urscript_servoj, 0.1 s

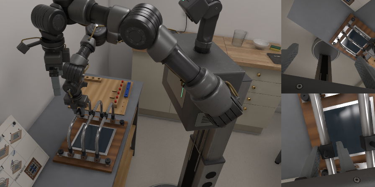R joints 98 13 -124 83 -71 12 90, 552 -207 202, -8 -19 -98, -93 37 0, 32. L joints 136 -12 -147 50 -79 75 134, 594 98 594, 0 0 -100, 0 -100 0, 110. Torso joints 922. Base. Camera 502 821 1054, -21 -79 -58, -98 21 7
servoj([1.7091, 0.2192, -2.1622, 1.4476, -1.2418, 0.2090, 1.5753]) # right
rq_move(182) # right
servoj([2.3789, -0.2080, -2.5581, 0.8739, -1.3739, 1.3067, 2.3392]) # left
rq_move(0) # left
set_torso([0.922])
set_base([0.000, 0.000, 0.0000])

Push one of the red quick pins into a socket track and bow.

servoj([1.7306, 0.2269, -2.1503, 1.4696, -1.2582, 0.2178, 1.5831]) # right
servoj([2.3799, -0.2060, -2.5531, 0.8763, -1.3774, 1.3025, 2.3386]) # left
set_base([0.000, 0.000, -0.0001])
